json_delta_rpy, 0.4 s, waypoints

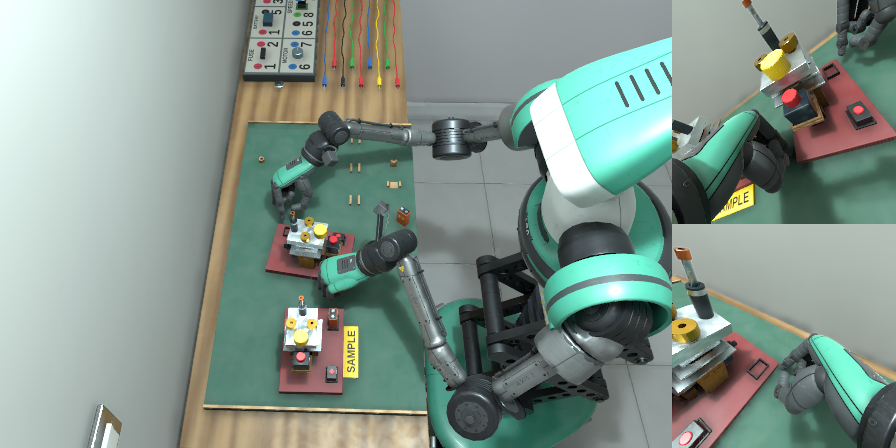R 615 -132 45, -2 42 -91, 99 13 4, 1, tips 19 40 104, 15 67 129, 7 44 74, -10 40 66, -22 39 60. L 507 47 29, 6 -3 -100, -100 -7 -6, 0, tips 21 -44 80, 18 -47 124, 6 -44 75, -10 -40 66, -22 -38 60. Base. Camera 485 662 1157, 2 -57 -82, -100 -3 0

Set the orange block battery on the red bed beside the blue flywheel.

{"right": {"position": {"x": -0.5, "y": 0.3, "z": 0.3}, "rotation": {"roll": 0.2, "pitch": 0.2, "yaw": -0.6}, "grip": 0.74, "thumb": {"thumb_x": -3.9, "thumb_y": -51.4, "thumb_z": 19.5}, "index": {"index_x": 0.6, "index_y": 38.1, "index_z": -5.1}, "middle": {"middle_x": 0.0, "middle_y": 0.0, "middle_z": -0.1}, "ring": {"ring_x": 0.0, "ring_y": 0.0, "ring_z": -0.1}, "little": {"little_x": 0.5, "little_y": 0.0, "little_z": 0.0}}, "left": {"position": {"x": -0.8, "y": 0.9, "z": 0.0}, "rotation": {"roll": -0.1, "pitch": 0.2, "yaw": -0.3}, "thumb": {"thumb_x": 0.2, "thumb_y": -0.3, "thumb_z": 0.2}, "index": {"index_x": -0.2, "index_y": -1.1, "index_z": 0.6}, "middle": {"middle_x": 0.5, "middle_y": 0.4, "middle_z": -0.2}, "ring": {"ring_x": -0.1, "ring_y": 0.3, "ring_z": 0.2}, "little": {"little_x": 0.1, "little_y": -0.1, "little_z": 0.3}}, "base": {"forward": 0.0, "left": -0.3, "turn_left": 0.0}}
